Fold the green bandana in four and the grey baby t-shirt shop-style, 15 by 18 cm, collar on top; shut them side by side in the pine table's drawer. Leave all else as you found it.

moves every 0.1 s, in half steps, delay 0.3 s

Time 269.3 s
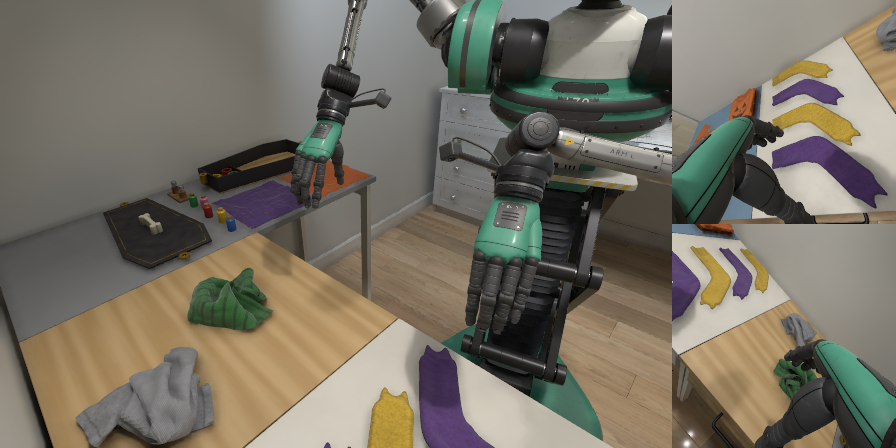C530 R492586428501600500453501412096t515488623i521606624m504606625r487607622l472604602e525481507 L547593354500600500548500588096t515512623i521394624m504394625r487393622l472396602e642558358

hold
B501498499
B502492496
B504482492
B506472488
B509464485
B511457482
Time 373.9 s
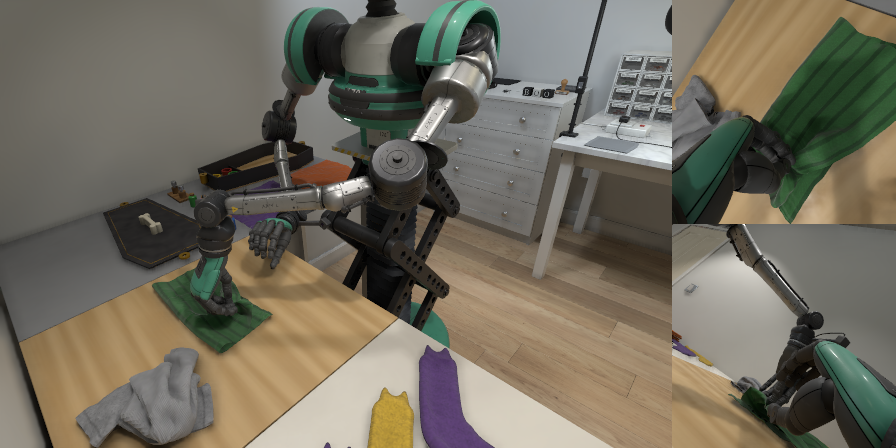C530 R456629431483541410492409460030t515524625i521569625m504569625r488570621l472572610e449587553 L438634402539590522579456543000t516447619i523445625m504447623r488449622l472447609e522567398

R496496504501500499500t500498500i500502500m500502500r500502500l501501500 L497496500499500501500
R492492509504500499500 L493490499497500503500e499492493
R486486514510500499500i500502500 L487482499496502507500
R480482520513500499500 L484478499494504509500
R475476526514500497500 L480476500496504510500
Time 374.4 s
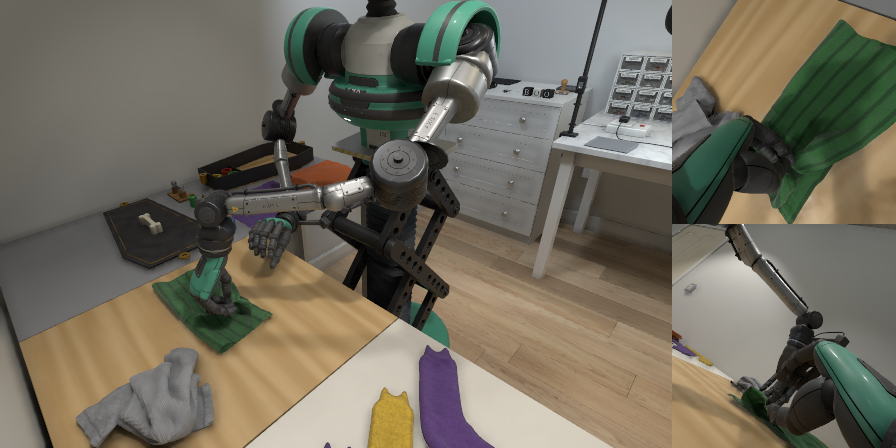C530 R455628431483541411492409459032t515523625i521570625m504570625r488571622l472573610e449587553 L437634402538590521579457543000t516447619i523445625m504447623r488449622l472447609e523567398

R472474528517500497500 L476478499494504511500
R472474528518500496500 L476482499494506511500
R469474528518500496500 L476488499494506511500
R470476530517500497500 L475494497494504511500
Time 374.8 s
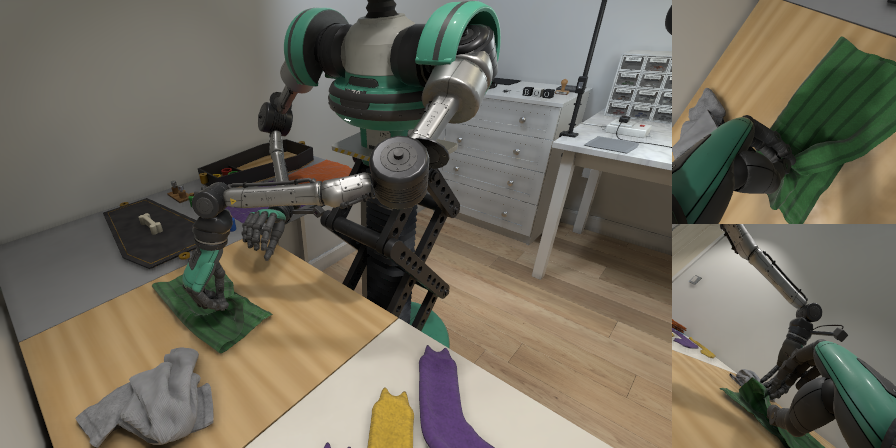C530 R451625436484550415490413451034t515522625i521571625m504571625r488572622l473573610e446582559 L433630402533593518582463543000t516447619i523445625m504447623r488449622l472447609e522565397

R468476530516500499500 L475500497493504513500
R469478531516500499500 L475502497493506513500
R466476531514502497500 L476504496494506511500
R469478531516502496500 L476504496496504513500
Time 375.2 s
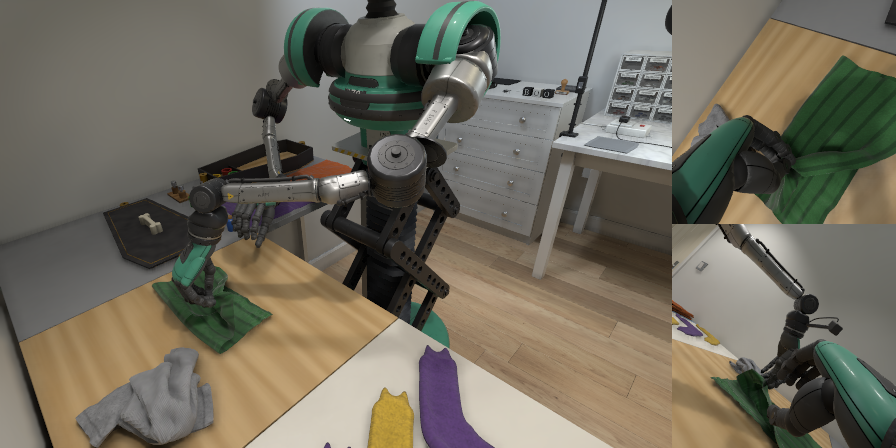C530 R445620442485560422489420441034t515522625i521571625m504571625r488572622l473573610e441573567 L428628401526596513586471542000t516447619i523445625m504447623r488449622l472447609e522565397

R468478530516500496500 L476504496496504513500
R470480527517500497500 L476506499494506511500
R472480526516500499500 L476506499494506511500
R476482524513500499500 L477510497494504511500
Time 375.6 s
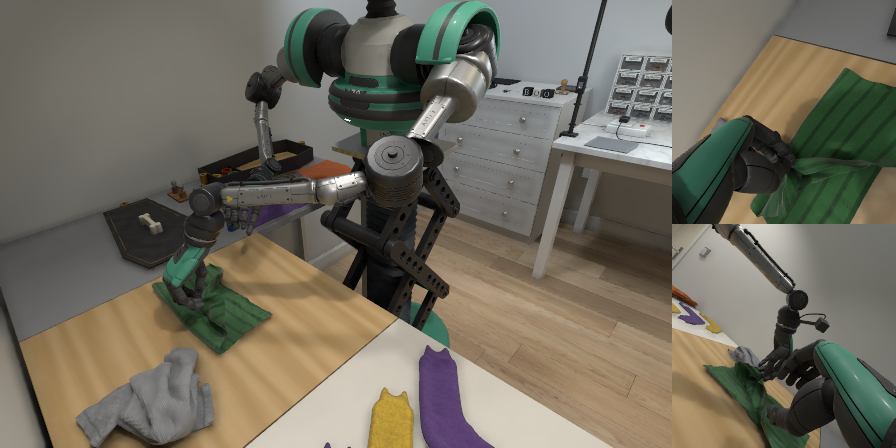C530 R439616448486569429486428432034t515522625i521571625m504571625r488572622l473573610e437562572 L423629400518598508590480539000t516447619i523445625m504447623r488449622l472447609e520565398

R476480524510500499500 L477512497496504513500
R477482523510500499500 L479518499496504513500
R477482520510500499500 L480520497496504513500
R482484516510500499500 L482520499496504510500
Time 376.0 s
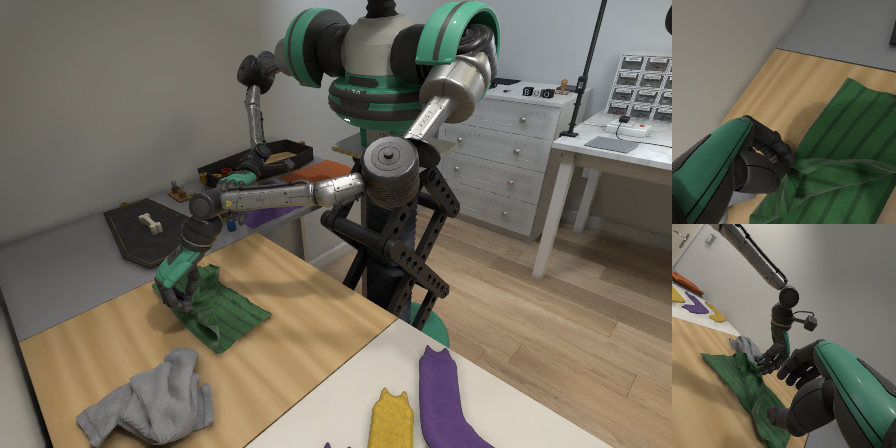C530 R434613454488576436486435425034t515522625i521571625m504571625r488572622l473573610e432550574 L417631400511599504592489537000t516447619i523445625m504447623r488449622l472447609e519566400

R486486514508500497500 L484518499497504508500
R489490511507500499500 L489514500499502507500
R493494507 L493510499497502506500
R497496503
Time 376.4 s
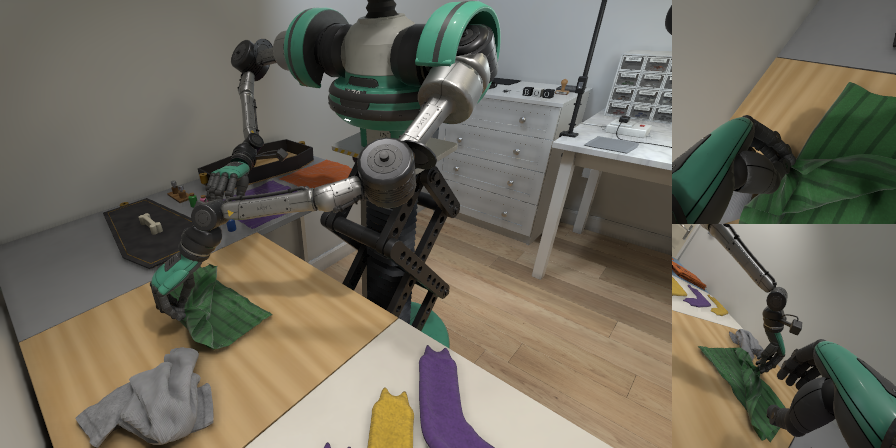C530 R429610458489580442485440421034t515522625i521571625m504571625r488572622l473573610e430539574 L413635399503600501594497534000t516447619i523445625m504447623r488449622l472447609e518567402

R499498501 L499502501
hold
hold
hold
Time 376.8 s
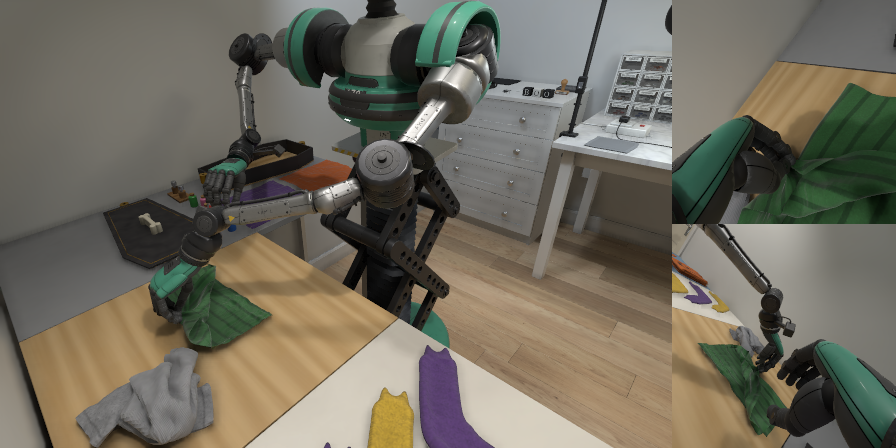C530 R428609459489582443485442420034t515522625i521571625m504571625r488572622l473573610e429535574 L412637399500600500595500533000t516447619i523445625m504447623r488449622l472447609e518568404

Lt503480487i497517492m500507497r500499500
Lt501495496i497509496m500501499r500495500l500496500
Lt499513504i497499500m500495502r500492500l500495500
Lt499520505i497494501m500492502r500491500l500492500
Lt499521506m500490503l500494500
Lt500512503m500496501
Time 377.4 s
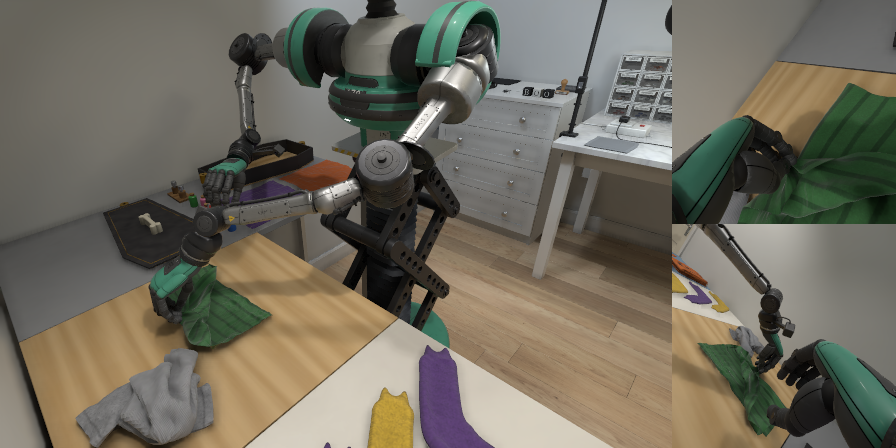C530 R428609459489582443485442420034t515522625i521571625m504571625r488572622l473573610e429534574 L412637399500600500595500533000t516447619i525446624m504448623r488448622l472446609e518568404

Lt500503501m500499500
hold
Lt500504500i499495500m500496500r500495500l500495500
Lm500495500l500494500
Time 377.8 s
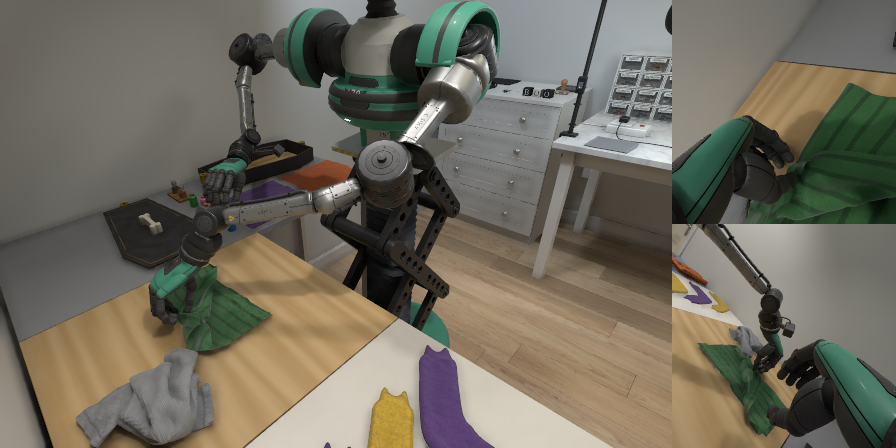C530 R428609459489582443485442420034t515522625i521571625m504571625r488572622l473573610e429534574 L412637399500600500595500533013t515467625i522440625m504439626r488439622l472438609e518568404

hold
hold
hold
hold
Lt500502500i500498500m500498500r500498500l500498500
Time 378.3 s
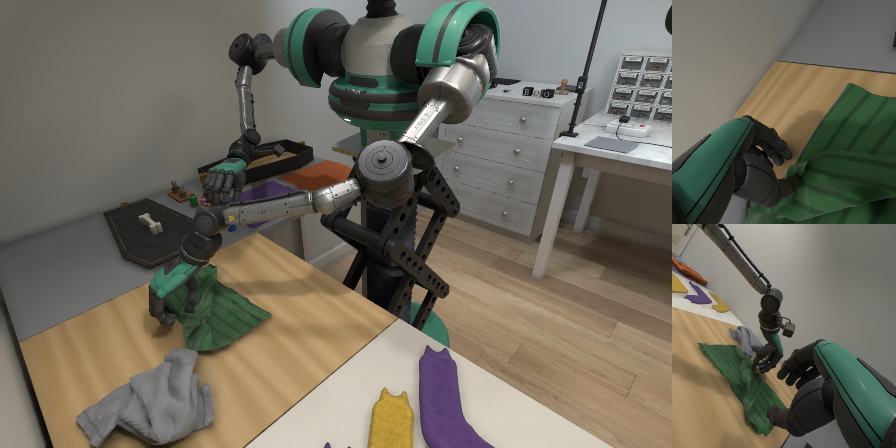C530 R428609459489582443485442420034t515522625i521571625m504571625r488572622l473573610e429534574 L412637399500600500595500533022t515472625i521435625m504435625r488434622l472432609e518568404

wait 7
L499496499t500502500i500498500m500498500r500498500l500498500
L497494497
L494488497
L494486497
L493482496
L494480494t501502500i500498500m500499500r500498500l500499500
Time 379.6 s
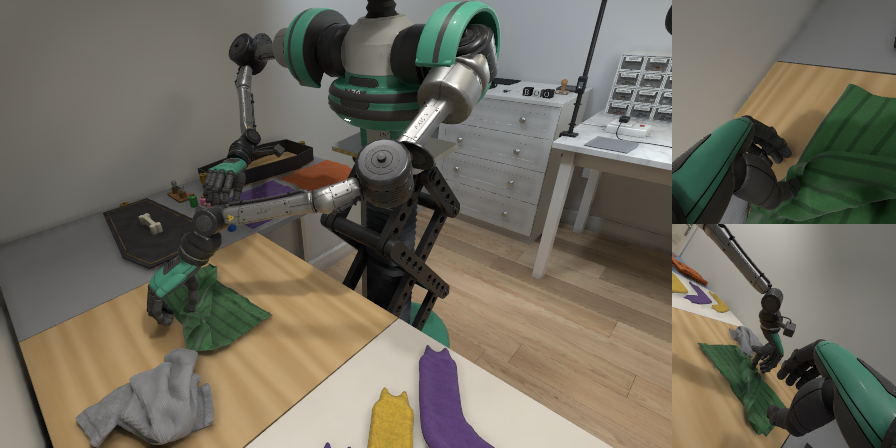C530 R428609459489582443485442420034t515522625i521571625m504571625r488572622l473573610e429534574 L411636399500600500595500533028t514475625i521431625m504431626r488431622l472429609e517568404

L497478497499498501500t501508500i500493500m500493500r500493500l500493500
L501478499500494503500
L508478497499490504500e514494483
L514478494497488506500
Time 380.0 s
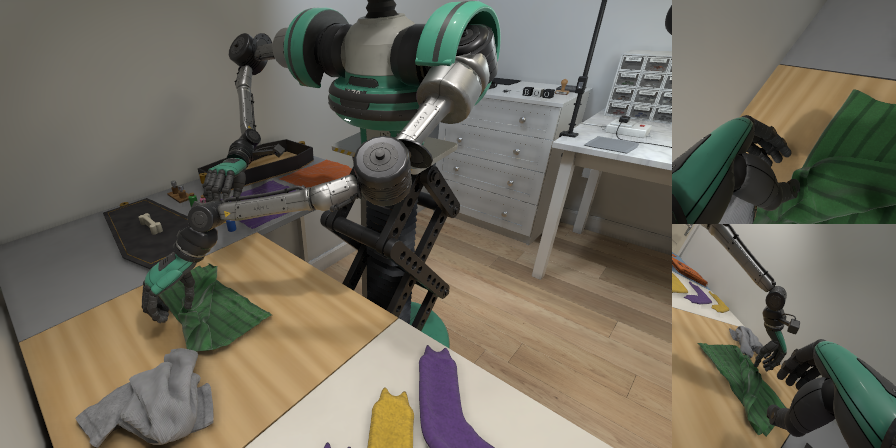C530 R428609459489582443485442420034t515522625i521571625m504571625r488572622l473573610e429534574 L410633398500600500595500533030t515475625i521430625m504430626r488430622l472428609e516567404

L524478490497486506500
L530482490497486506500
L531482489497486506500
L528482491497490506500
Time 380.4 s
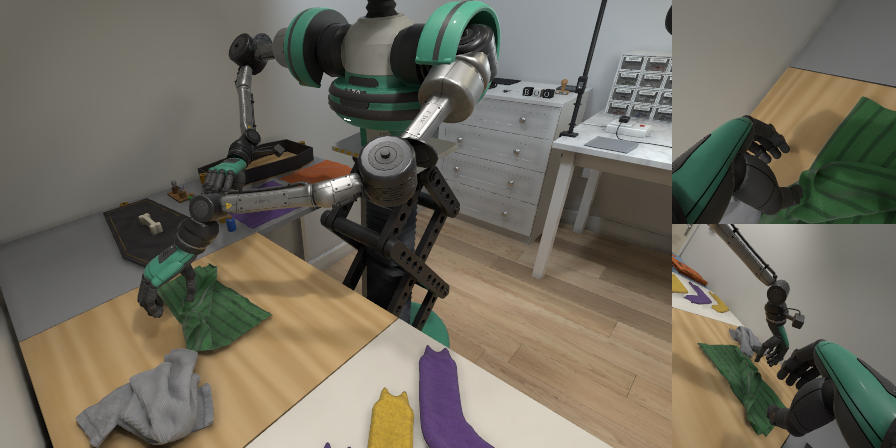C530 R428609459489582443485442420034t515522625i521571625m504571625r488572622l473573610e429535574 L412628397497600498592504539044t515483625i521424625m504424626r487423622l472421609e521566399

L524486493499492504500
L518492496500494503500
L511496497
hold
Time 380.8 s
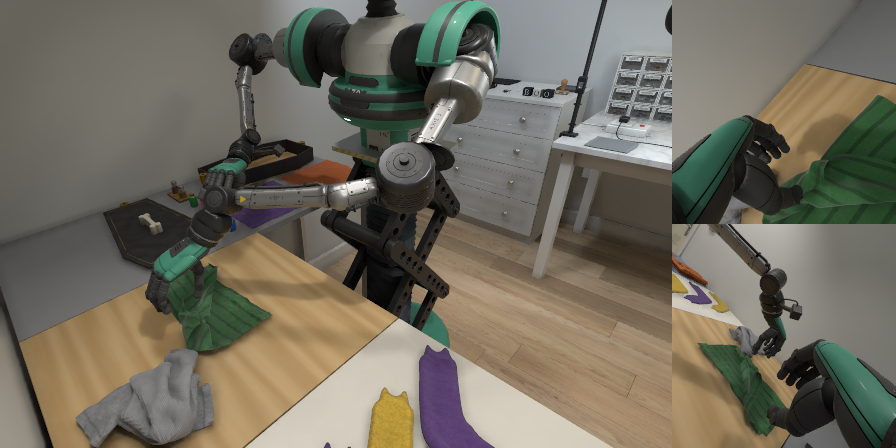C530 R428609459489582443485442420034t515522625i521571625m504571625r488572622l473573610e429535574 L417625395493600496588508546044t515483625i521424625m504424626r487423622l472421609e526568396

hold
hold
L501508504500496497500t500492500i500506500m500506500r500506500l500505500
L503516508501492496500t500486500i500511500m500512500r500512500l500510500
